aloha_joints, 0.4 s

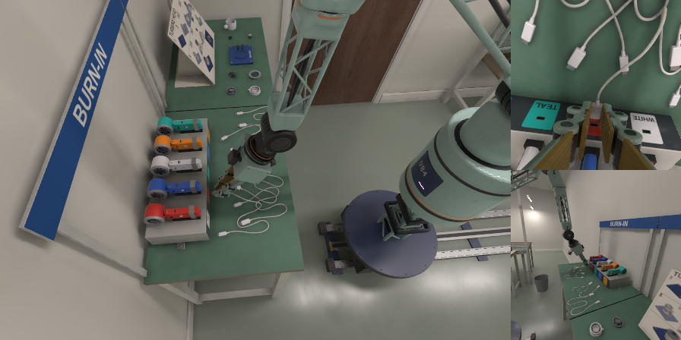R joints 1 49 121 -2 -22 1, 851 -3 70, 53 1 -85, 0 100 1, 15. Torso joints 193. Base. Camera 762 433 892, -4 -52 -85, -100 8 -1
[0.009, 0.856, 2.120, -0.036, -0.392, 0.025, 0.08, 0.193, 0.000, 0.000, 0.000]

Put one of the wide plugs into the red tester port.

[0.004, 0.858, 2.114, -0.007, -0.391, 0.004, 0.00, 0.193, 0.000, 0.000, 0.000]
